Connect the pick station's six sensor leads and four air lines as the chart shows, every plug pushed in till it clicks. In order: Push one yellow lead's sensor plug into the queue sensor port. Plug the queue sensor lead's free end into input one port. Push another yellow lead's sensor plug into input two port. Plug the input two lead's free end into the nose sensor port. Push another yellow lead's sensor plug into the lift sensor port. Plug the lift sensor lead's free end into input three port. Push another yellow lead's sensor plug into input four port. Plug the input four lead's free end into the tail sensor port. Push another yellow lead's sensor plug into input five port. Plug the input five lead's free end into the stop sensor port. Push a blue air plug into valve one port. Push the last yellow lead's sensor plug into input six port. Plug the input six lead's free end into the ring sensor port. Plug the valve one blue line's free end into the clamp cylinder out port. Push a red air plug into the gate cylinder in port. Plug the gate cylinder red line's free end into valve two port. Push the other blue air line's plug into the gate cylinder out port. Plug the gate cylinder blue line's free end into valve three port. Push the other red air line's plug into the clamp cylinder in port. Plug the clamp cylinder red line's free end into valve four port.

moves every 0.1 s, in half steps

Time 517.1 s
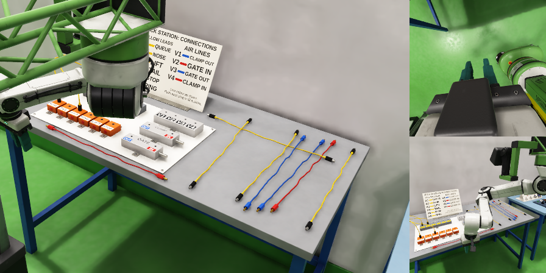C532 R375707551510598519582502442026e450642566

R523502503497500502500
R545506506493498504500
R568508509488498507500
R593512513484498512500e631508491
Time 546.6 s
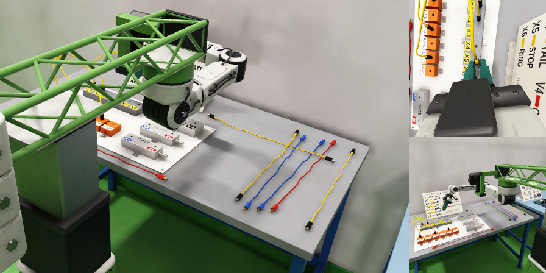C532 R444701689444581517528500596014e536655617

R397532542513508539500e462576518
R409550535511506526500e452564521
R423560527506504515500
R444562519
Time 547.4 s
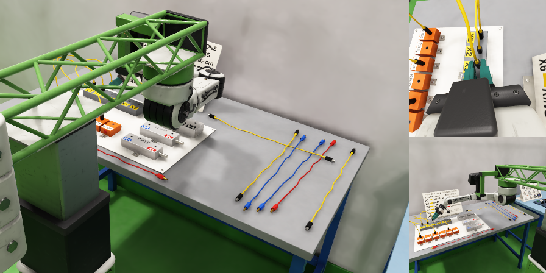C532 R419720699430567525532499595014e521675623

R497510499
R500502500
hold
hold
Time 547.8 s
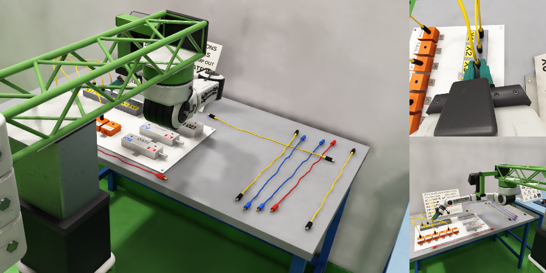C532 R418721699429566525532499595014e520676623

hold
hold
hold
hold
R500506500
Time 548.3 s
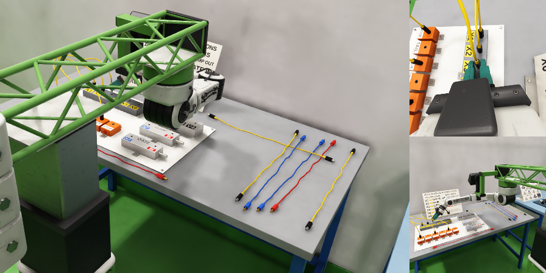C532 R418721699429566525532499595014e520676623

R501512497
R501512497
R501508497
R500506500
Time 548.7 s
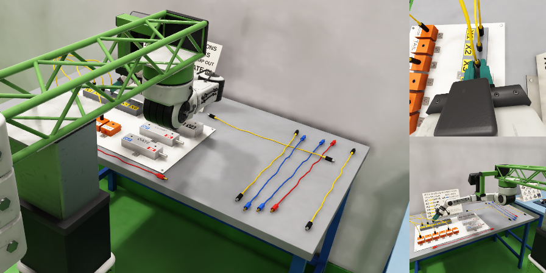C532 R419724698429566525532499595014e520677623

R500508500e498498501
R500508500
R500508500
R500508500
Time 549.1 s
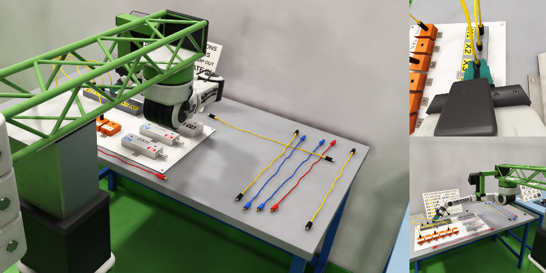C532 R418725698429566525532499595014e520677622

hold
hold
R500510500
R500518500
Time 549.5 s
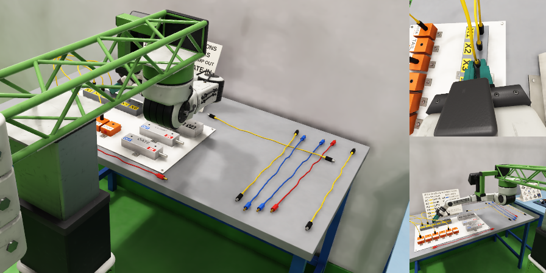C532 R418726698429565525532499595014e520678622

R500522500
R500526500
R500526500
hold
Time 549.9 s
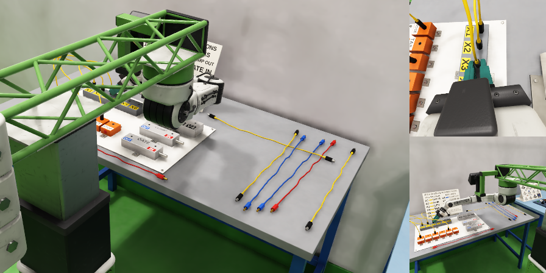C532 R418727698428564525532499595014e520680622

R500510500
R500504500
R500500500
R500498500
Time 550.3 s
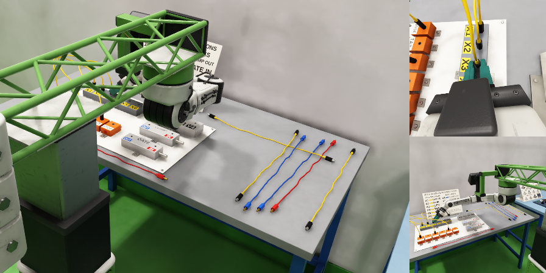C532 R418727698429566525532499595014e520679622

hold
hold
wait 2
R500498500500500500511
hold
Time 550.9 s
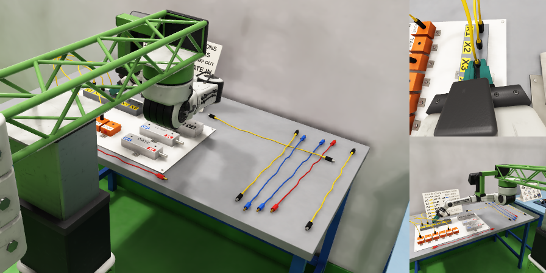C532 R418727698429566525532499595014e520679622

hold
hold
hold
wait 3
R506494499
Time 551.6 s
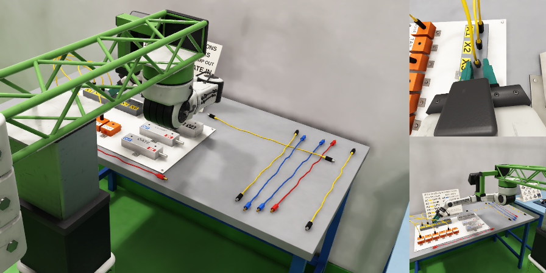C532 R418727698429566525532499595025e520679622

R511488496
R524478490e526484494
R536466486
R554450482
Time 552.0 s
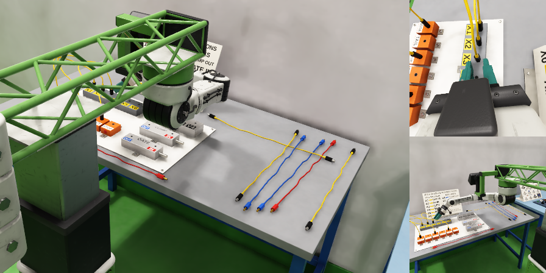C532 R425721696429566525532499595025e525676621

R567438477
R577428473e572462465
R582424470e571454463
R587428467497500495500
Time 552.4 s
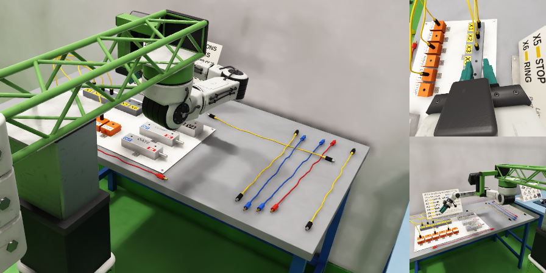C532 R441706690429566525533499594025e540669614

R592436463495500487500
R599448459490502476500e552430463
R604464453487504466500
R613480448482506453500e530402468
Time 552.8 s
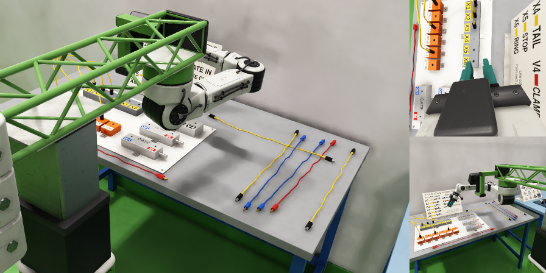C532 R463697681445580522535499594025e552655605

R619492442477508444500e518392471
R622498443476504440500e505396476
R624502443476498442500e498416480
R626502447479490448500e500434479
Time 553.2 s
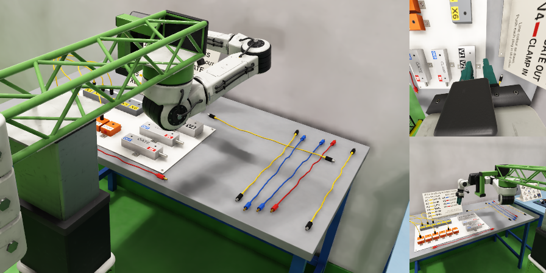C532 R489697669482598508536499593025e554635599

R627502451482484450500e505448474
R629504455485476455500e511460471
R630504457487468459500e519470461
R631504458491464461500e529490455
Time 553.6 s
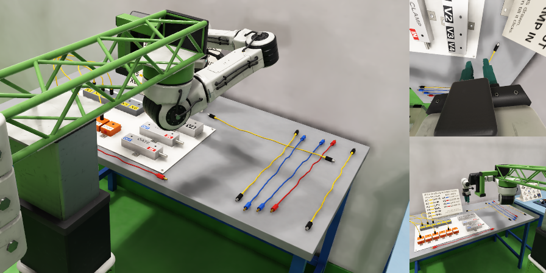C532 R516698660513599499517499599025e557626592

R629506459494462462500e538510450
R632506460497462463500e539506440
R631506458499464463500e536492430
R629506459504464463500e535488422
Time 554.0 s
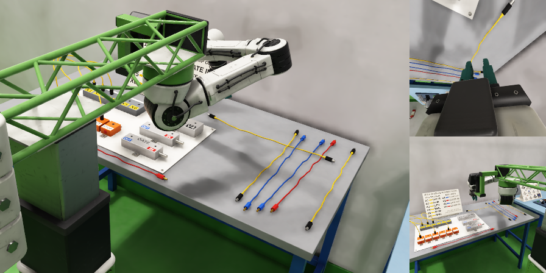C532 R544699651538592504490499599025e565627580

R627512463505460465500e536494414
R625520468506458471500e536506407
R626528473508454474500e536516395
R624540478508450479500
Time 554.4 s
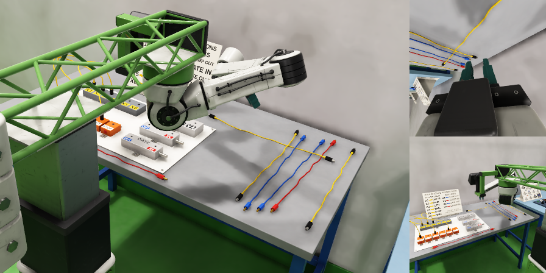C532 R571704645552582524458500591025e573627560

R622548482509446483500
R621554485511444487500
R617554487512444488500
R603548491511450491500
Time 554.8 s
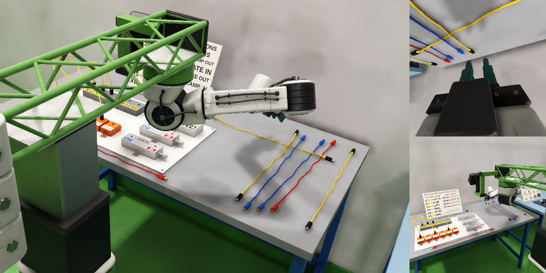C532 R596715642545575549426500568025e578638537

R587540493509460492500
R562530496509472495500
R541522499506480499500
R522512501504490500500
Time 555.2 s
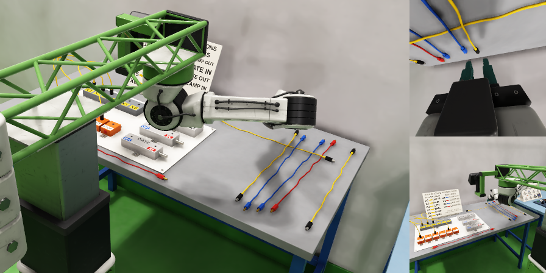C532 R608721641537571560415500552025e578645528

R508504502
hold
R501498502
hold
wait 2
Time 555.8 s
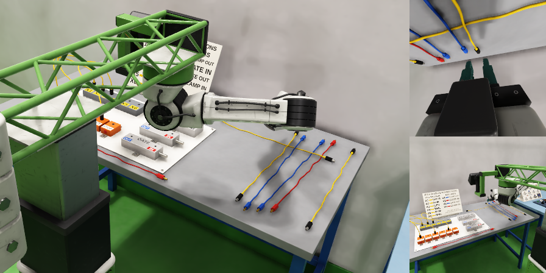C532 R608721642537571560415500552025e578647528

R504504507500498500500
R510512517500496500500
R521526532500492500500
R528536544500490500500
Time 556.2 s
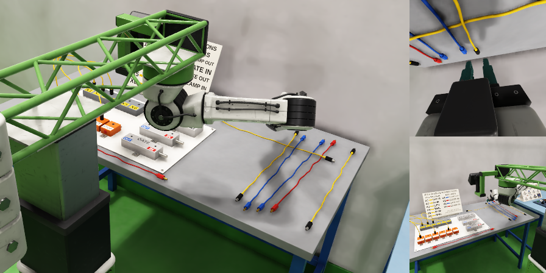C532 R611724645535571562413500549025e579648532

R531542549498488501500
R530542547500488500500
R523540535500492500500
R515534521500496500500
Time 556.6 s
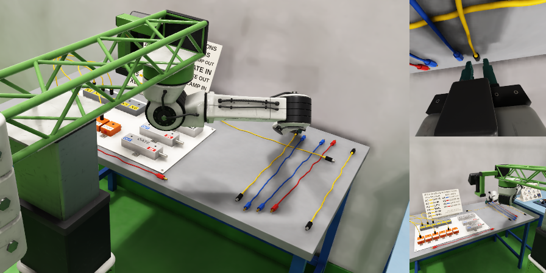C532 R617733655529571564409500542025e579653543

R506522510
R502514503
hold
hold
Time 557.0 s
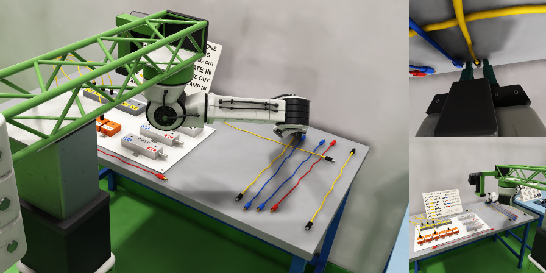C532 R618737656529571564409500542025e579656546

hold
R500498500500500500474
hold
hold
R500500500
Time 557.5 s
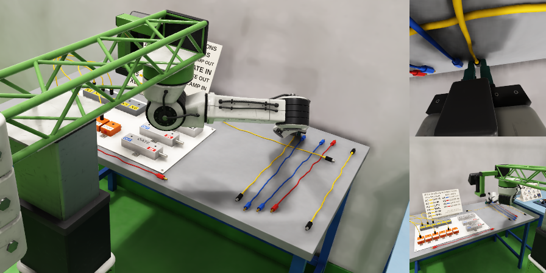C532 R618737656529571564409500542015e579656546

hold
hold
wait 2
R499492498
R498482497
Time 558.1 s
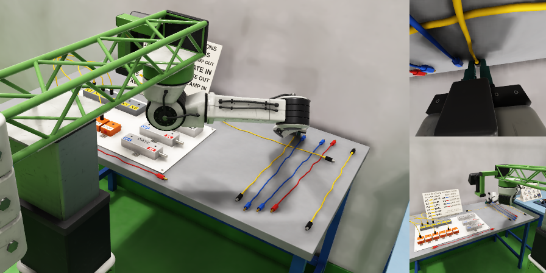C532 R617736656529571564409500542014e579656545

R492468498502502499500
R480458502502506499500
R462448511503516498500
R443442522507526496500
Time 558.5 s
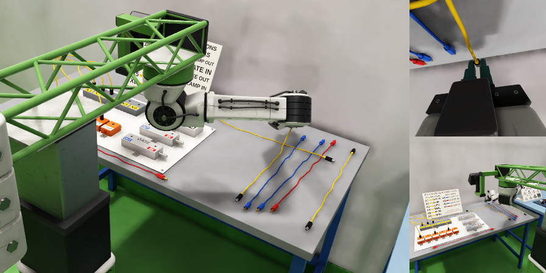C532 R612726658535569563413500549014e579652543

R421446532508536493500
R404450542508542493500
R389458544500544500500
R381464537490542511500
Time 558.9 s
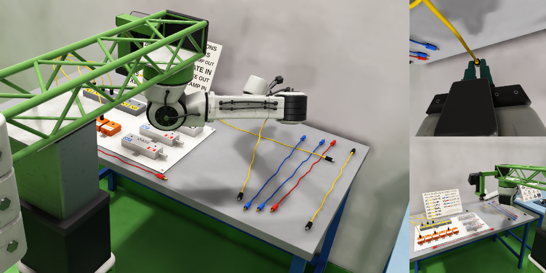C532 R591716666553567551431499572014e578655552

R375468529479534524500
R371470522470528536500
R367474515465524548500
R363476511463520556500e462462585
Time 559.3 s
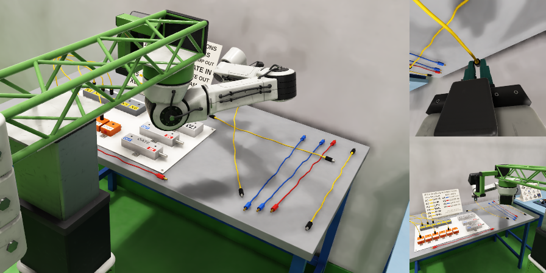C532 R564711670539588525447499585014e572646573

R362474509464518561500e460474579
R363472511466518561500e460490574
R363474511469520562500
R363474511472520563500
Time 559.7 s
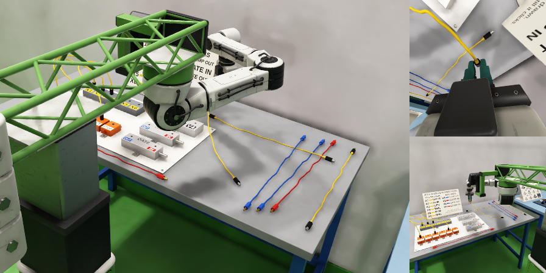C532 R535705672499600500460499592014e564644588

R363474511476518565500e469530550
R364474510478518566500e472532544
R365474512478520566500e475542536
R364474513481520567500e479556528
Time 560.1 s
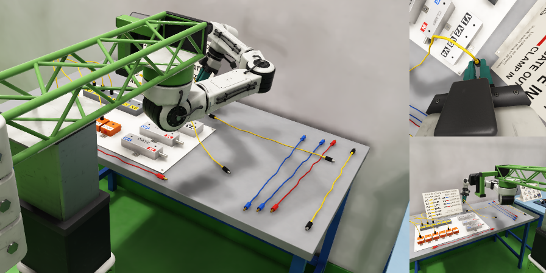C532 R507700674454588488473499596014e559651597

R365474514485520562500e481562523
R365474519488522555500e482556517
R367480527494524541500e479546519
R370484535497526527500e475528524
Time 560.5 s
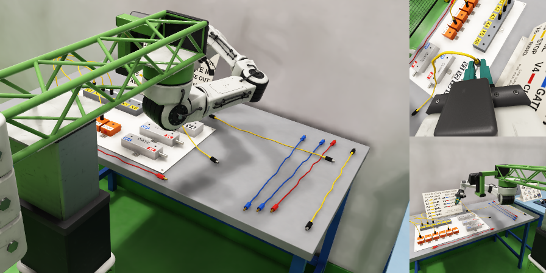C532 R479695678426567492489500599014e554662602

R373490544501528509500e466502534
R378498548501528497500e456480544
R385510544502524492500e449468548
R393524539501520490500
